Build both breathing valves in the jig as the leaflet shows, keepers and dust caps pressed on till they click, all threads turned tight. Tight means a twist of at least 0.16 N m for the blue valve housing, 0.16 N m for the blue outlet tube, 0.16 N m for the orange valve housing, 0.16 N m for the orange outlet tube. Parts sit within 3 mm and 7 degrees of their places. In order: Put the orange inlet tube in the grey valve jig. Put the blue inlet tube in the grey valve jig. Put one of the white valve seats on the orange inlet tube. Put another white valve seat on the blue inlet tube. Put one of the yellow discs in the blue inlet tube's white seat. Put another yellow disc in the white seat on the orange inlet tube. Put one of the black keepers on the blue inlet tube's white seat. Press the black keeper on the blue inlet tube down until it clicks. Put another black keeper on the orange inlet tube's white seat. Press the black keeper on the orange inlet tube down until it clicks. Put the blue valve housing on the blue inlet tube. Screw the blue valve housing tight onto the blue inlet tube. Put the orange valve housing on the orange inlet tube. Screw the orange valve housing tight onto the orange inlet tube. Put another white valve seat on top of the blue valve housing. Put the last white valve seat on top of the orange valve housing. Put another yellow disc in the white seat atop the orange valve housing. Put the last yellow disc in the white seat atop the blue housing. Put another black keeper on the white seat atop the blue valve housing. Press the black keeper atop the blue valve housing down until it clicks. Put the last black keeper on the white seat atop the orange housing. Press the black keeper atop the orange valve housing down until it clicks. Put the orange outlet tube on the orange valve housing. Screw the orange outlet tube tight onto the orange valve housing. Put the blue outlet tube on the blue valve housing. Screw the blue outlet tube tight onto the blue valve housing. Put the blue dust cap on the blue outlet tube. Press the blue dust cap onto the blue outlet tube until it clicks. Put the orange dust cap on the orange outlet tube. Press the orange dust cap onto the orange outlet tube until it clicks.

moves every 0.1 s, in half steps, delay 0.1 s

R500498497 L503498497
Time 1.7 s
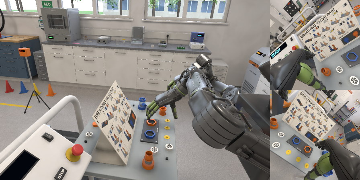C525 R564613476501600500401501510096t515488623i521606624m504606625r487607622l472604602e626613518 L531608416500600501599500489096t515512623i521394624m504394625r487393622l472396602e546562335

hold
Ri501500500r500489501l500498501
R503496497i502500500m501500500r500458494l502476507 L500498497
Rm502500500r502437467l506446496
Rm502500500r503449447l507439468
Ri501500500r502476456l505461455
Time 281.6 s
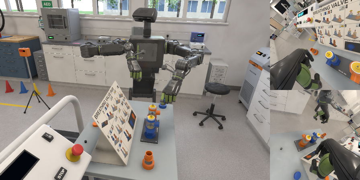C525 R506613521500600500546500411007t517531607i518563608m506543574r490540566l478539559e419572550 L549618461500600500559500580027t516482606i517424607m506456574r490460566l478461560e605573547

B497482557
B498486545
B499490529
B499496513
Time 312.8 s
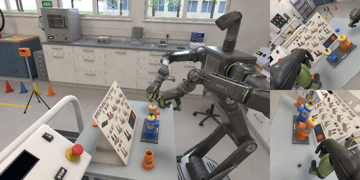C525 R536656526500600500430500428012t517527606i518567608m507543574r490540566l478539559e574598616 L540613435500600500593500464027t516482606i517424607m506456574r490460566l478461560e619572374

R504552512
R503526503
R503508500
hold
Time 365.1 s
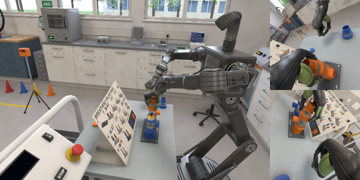C525 R533648535500600500428500431000t518541603i521552605m506545560r490543554l478542550e578591622 L528638487500600500547500412050t516486624i524421625m506422625r491459558l479460552e572562403

Rm500500502r500500501l501499501 L500500500500562500500e495586494
Rt500498501i500501501m500499505r500499504l501498503 L502500499500572500500e491594508
Rt502512493i503489493m500499506r500498505l501498504 L502500499500578500500t499479496r500499499l500499499e483584527
Rt504522484i505480484r500499503 L503500500500590500500
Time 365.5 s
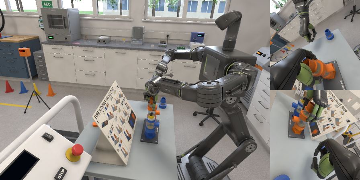C525 R533648535500600500428500431000t518540604i519552606m506544564r490542557l478541552e578591622 L527638487500600500498500400050t516486624i524421625m506422625r490458557l478459551e570580405

Rt504523482i506480482m500501500r499500500l501500500 L501500502499602498500
Rt503519486i505483487m500500497r500501497l500501498 L501500502499608498500
Rt503515490i504487490m500500497 L501500502500606500500t500483498i499509499m500508499r500499500
Rt502510493i503490493m500500497l500501498 L502498499498570501500t500494500i500503500m500503500
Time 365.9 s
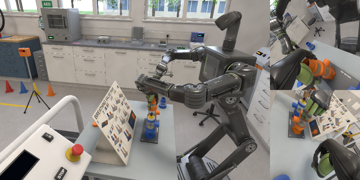C525 R533648535500600500428500431000t518542603i519552606m506544563r490543556l478541551e578591622 L528638488501600501428502430050t515486624i524421625m506422625r490458556l478458551e561585422

Rt501506496i502494496m500501497r500501498l500501498 Lt500501500i500499500m500499500r500501500
Rt500501499i501498499r500501498 Lt500503500i500497500m500497500r500501500
Rt499496501i499503501m500501497r500501498l500501498 Lt500504500i500495500m500495500
Rt499495501i497505502m500500501r499500500l500500501 Lt500506500i500493500m500493500r500501502l500501501
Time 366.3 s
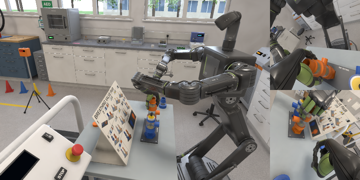C525 R533648535500600500428500431000t518541603i521552606m506546560r490544554l478543549e578591622 L528638488500600500421500439056t515489624i524418626m506419625r490458556l478458551e560585425

Rm500499504r500499503l501499503 Lt500504500i500495500m500495500r500501506l501502505
Rt501508496i501493496m500499506r500498505l501498504 Li500498500r500501505l500502504
Rt503520488i504482487 L503498500l501502506
Rt504525482i505477481m500500501r500500501 Lr500500502
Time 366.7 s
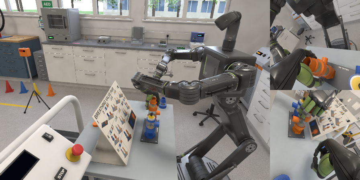C525 R533648535500600500428500431000t518541603i520552605m506545565r490542558l478541553e578591622 L527638488500600500421500439065t515493624i524413626m506414625r490459561l478460555e560585425

Rt504519486i504482486m500500497r500501497l500501498 L503498497500498500500t500499500r500500502l501500504
Rt503515490i504486490r500501497 L503498497500468500500r500500502l500500502e512494470
Rt502511493i503490493 L503498497501432502500r500500502
Rt502506496i502494496m500501497r500501498l500501498 L502498496501414502500r500500502l500500501
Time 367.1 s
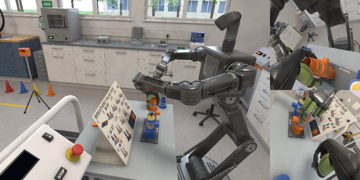C525 R533648535500600500428500431000t517542603i519552606m507545562r490543556l478542551e578591622 L527638488500600500439500421064t515493624i524413626m506414625r490460564l479461559e562584418

Rt501502498i501498498r500501498 L502498496500412500500r500500502
Rt500497501i500502501m500501497r500501498l500501498 L502498496500412500500e539484434
Rt499496501i497504502m500500501r499500500l501500501 L503498497501412502500t500497500i500503500m500503500
Rm500499504r500499503l501499503 L503496500501418502500t500495500i499502500m500502500
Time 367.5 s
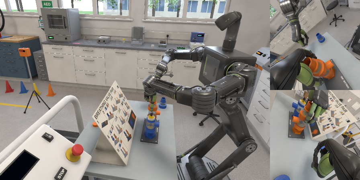C525 R533648535500600500428500431000t517540604i520554606m507546560r490544554l478543549e578591622 L527638487500600500501500400063t515492624i524414626m506414625r490460566l479461560e571582404

Rt501507496i501493496m500498506r500498505l501498504 L504498499500424500500t500498500i500502500m500502500
Rt503519488i504482487m500499505 L502498499500442500500t500494500i500502500m500503500l500500499
Rt505524482i505478481m500500502r500500501 L503498500502470499500t500501500m500501500l501500500
Rt504520486i503483486m500501497r500501497l500501498 L503498500i500501500
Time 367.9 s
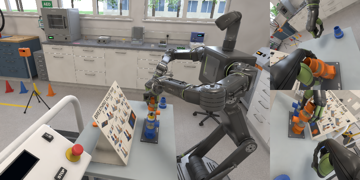C525 R533648535500600500428500431000t517542603i520552605m507544566r490542559l478541553e578591622 L528638487500600500541500409056t515488624i524416626m506417625r490460566l479461559e574578400

Rt504515490i504486490m500500497r500501497
Rt503511493i503490493m500500497 Lt500501500
Rt502506496i502494496m500501497r500501498l500501498
Rt501502499i501498499m500501497r499501498 Lt500496500i500503500m500504500
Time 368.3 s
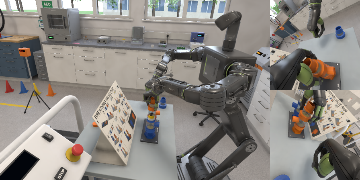C525 R533648535500600500428500431000t517542603i520552606m507545562r490543555l478542550e578591622 L527638487501600500541500409059t515490624i524417626m506417625r490460566l479461560e574578400

Rt501497501i500502501r499501498l500501498 Lt500495500i500505500m500505500
Rt500496501i497504502m500500501r499500500l500500501 Lm500505500
Rm500499504r500499503l501499503 L501498502500500503500t500501500i499500500m500505500
Rt501506496i501494496m500499506r500498505l501498504 L501498502500502503500t500492499i499503499m500503499l500500499
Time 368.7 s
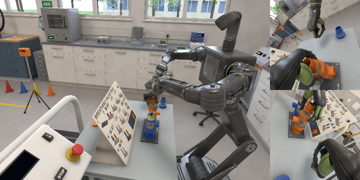C525 R533648535500600500428500431000t518538604i520555607m507545561r489543555l478542550e578591622 L527638487500600500541500409054t515489625i524419626m506421626r490460566l479461560e574578400

Rt503518489i504483488l501498503 L503498500500524500500t501481498i499508499m500507498r500500497l500500498
Rt505525482i505478481m500500502r500500501l501499501 L503498500500552500500t502470494i499513498m500511496l500500497
Rt504520486i504482486m500501497r500501497l500501498 L501498502500568500500m500512497r500500497
Rt503516489i504485489m500500497r500501497l500501498 L501498502500574500500t501471494i499515498m500514497r500500497l501500497e474520537
